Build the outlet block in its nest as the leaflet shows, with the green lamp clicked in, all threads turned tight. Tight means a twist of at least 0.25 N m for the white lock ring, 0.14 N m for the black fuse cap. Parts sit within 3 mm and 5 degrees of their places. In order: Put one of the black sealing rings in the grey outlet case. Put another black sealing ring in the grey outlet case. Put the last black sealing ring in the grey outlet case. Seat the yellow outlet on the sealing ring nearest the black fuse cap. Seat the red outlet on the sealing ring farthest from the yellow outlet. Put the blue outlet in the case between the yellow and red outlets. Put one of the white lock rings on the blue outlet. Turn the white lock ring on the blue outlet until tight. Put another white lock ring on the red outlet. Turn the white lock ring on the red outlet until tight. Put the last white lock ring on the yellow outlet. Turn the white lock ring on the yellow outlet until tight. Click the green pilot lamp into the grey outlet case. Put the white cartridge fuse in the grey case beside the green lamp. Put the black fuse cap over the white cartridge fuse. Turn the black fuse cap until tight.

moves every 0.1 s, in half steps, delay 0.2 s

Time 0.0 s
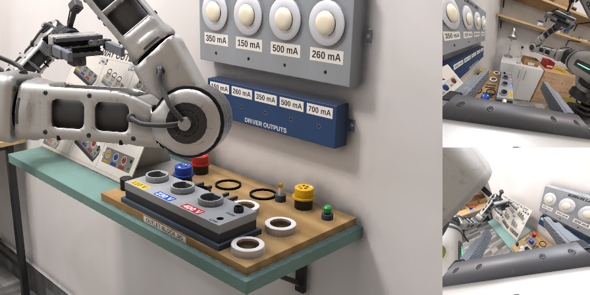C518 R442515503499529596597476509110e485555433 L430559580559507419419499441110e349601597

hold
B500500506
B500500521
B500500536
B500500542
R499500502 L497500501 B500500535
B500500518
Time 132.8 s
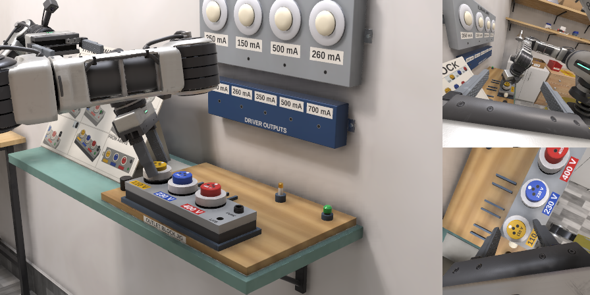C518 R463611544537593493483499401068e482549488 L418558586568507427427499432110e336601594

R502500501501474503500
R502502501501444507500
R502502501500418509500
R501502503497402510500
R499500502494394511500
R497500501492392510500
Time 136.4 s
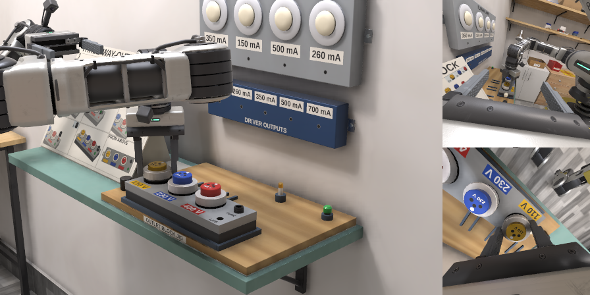C518 R462613544500600500401500489056e487549476 L418558586568507427427499432110e336601594

R502502501500572500500e499494502
R502502501500596500500
R502502501500608500500
R504502500500612500500
R504502500500612500500
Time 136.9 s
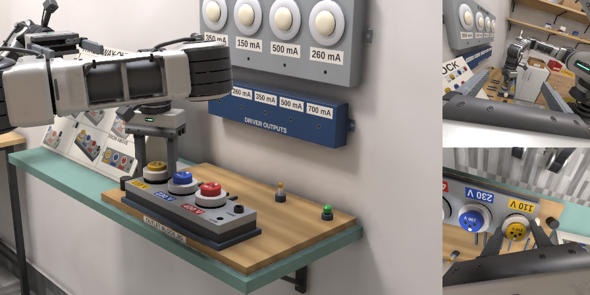C518 R462613544500600500416500554056e487548477 L418558586568507427427499432110e336601594

R504502500500612500500
R504502500501614498500
R504502500501614498500e500494500
R504502500500612500500
R504502500501612498500
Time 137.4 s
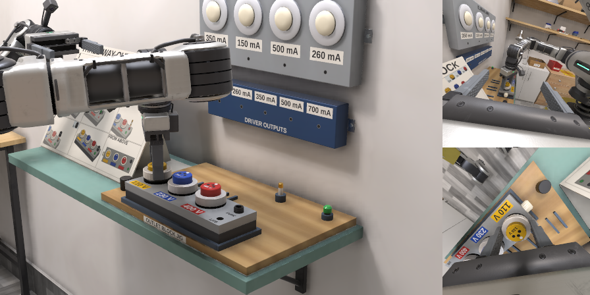C518 R462613544500600500504500600056e487548477 L418558587568507427427499432110e336601594

R505502498499614497500
R505502498500614500500
R504502497501614498500
R504502497499614497500e499494502
R504502497498612499500
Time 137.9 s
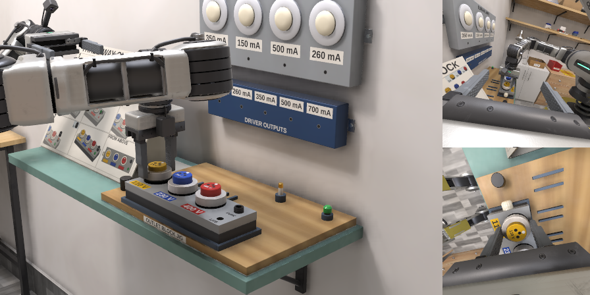C518 R462613544500600500588500547056e487548477 L418558587568507427427499432110e336601594

R504502497498612499500
R504502497499612497500
R504502497499614497500e499494502
R502502496498614499500
R502502496498612499500
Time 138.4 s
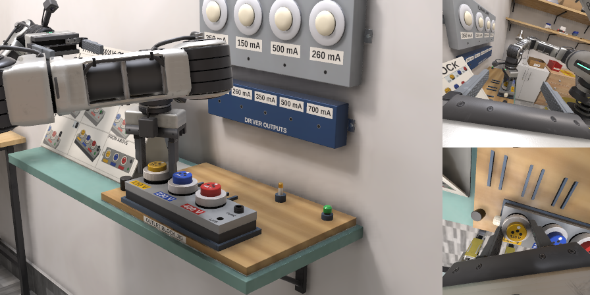C518 R463613544500600500586500448056e487547477 L418558586568507427427499432110e336601594

R501502498498612499500
R501502498498612499500e498492504
R501500498498612499500
R501500498498612499500
R501500498498606499500
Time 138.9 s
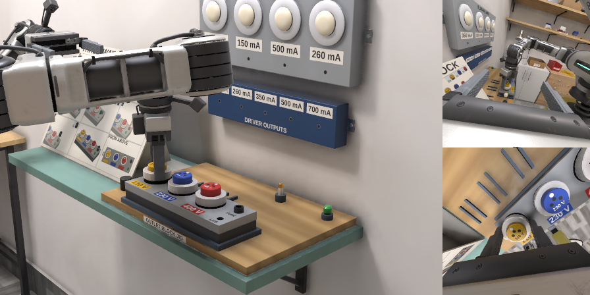C518 R463613544500600500509500400056e487546477 L418558586568507427427499432110e336601594

R501500498500592500500
R500500500500570500500
R502500501498538499500
hold
hold
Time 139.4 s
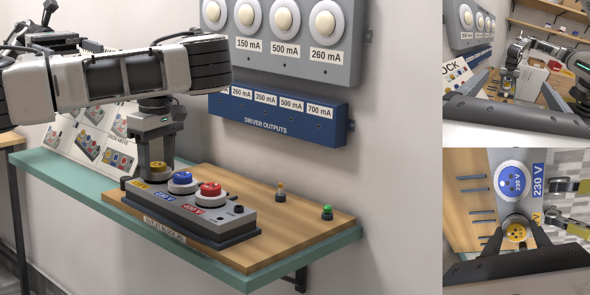C518 R463613544500600500432500426056e487546477 L418558586568507427427499432110e336601594

R502500501500500500511
hold
hold
hold
R498500499500496500500
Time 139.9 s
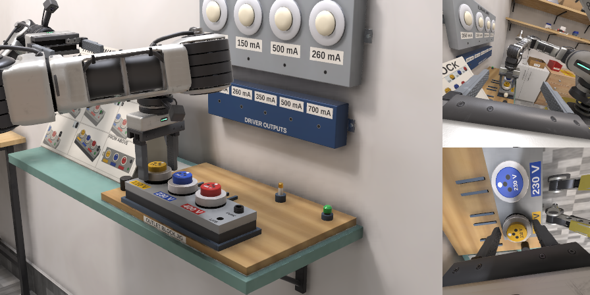C518 R463613544501600500432500427067e487546477 L418558586568507427427499432110e336601594

R500500500500472500500
R500500500500442500500
R500500500499416502500
R500500500499398502500
R500500500500390500500e499496502
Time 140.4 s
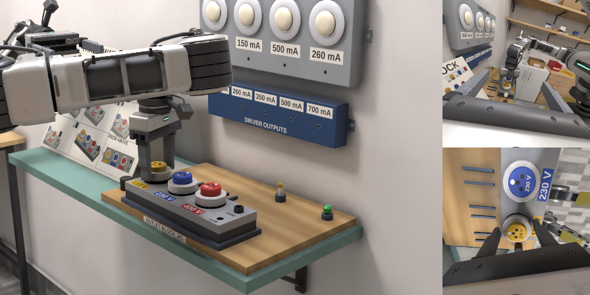C518 R463613544501600500456500410067e487546477 L418558586568507427427499432110e336601594

R500500500500388500500
R500500500500388500500
R500502500500390500500
R500500500500390500500
R500500500500388500500
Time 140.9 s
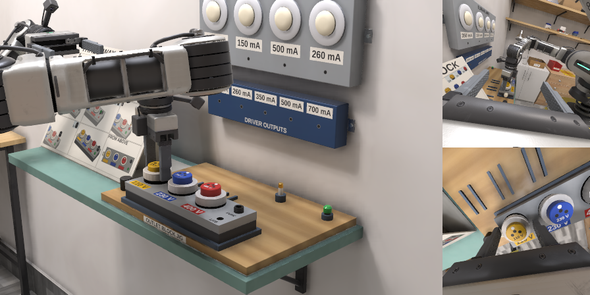C518 R463613544500600500554500416067e487547477 L418558586568507427427499432110e336601594

R500500500500388500500
R500500500500388500500
R500500500499388502500e499494502
R500500500499390502500
R500500500500390500500
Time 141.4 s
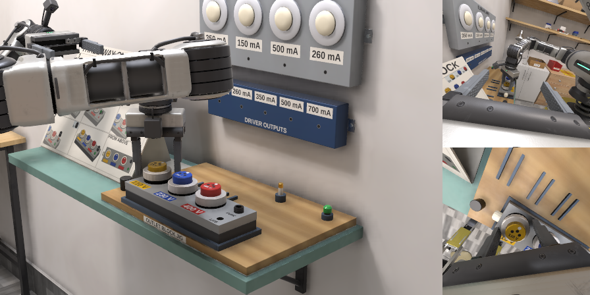C518 R463613544500600500599500515067e487547477 L418558586568507427427499432110e336601594

R500500500500388500500
R500500500500388500500
R500500500500388500500
R500500500500388500500
R500500500500390500500
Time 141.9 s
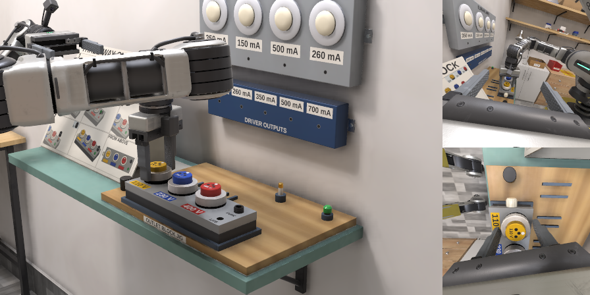C518 R463613544500600500537500593067e487548477 L418558586568507427427499432110e336601594

R500500500500390500500
R500500500498388499500
R500500500498388499500e499492502
R500500500499388502500
R500500500499388502500
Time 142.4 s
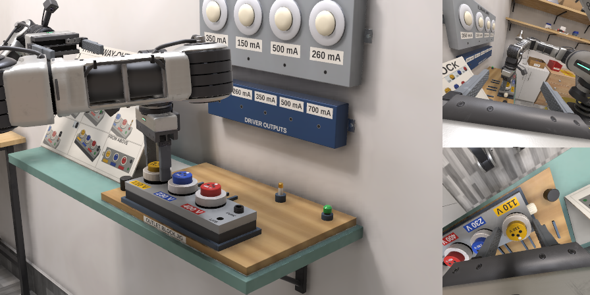C518 R463613544501600500439501579067e487548477 L418558586568507427427499432110e336601594

R500500500500390500500
R500500500500400500500
R500500500500416500500
R500500500500448500500
R500500500500478500500
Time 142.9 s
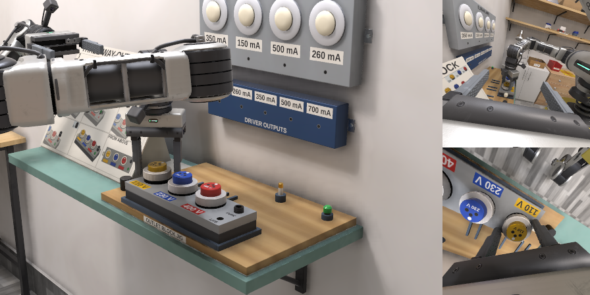C518 R463613544500600500400500503067e487549477 L418558586568507427427499432110e336601594

hold
hold
R500500500500502500478
hold
hold
